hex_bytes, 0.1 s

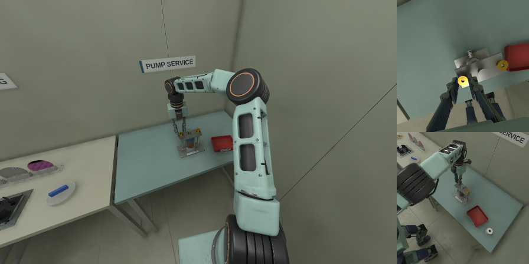R -105 516 583, 0 100 0, 96 0 28, 27. Base. Camera 690, 0 66 75, 100 0 0

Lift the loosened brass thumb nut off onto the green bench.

7FD8017E6800800800E95800800800
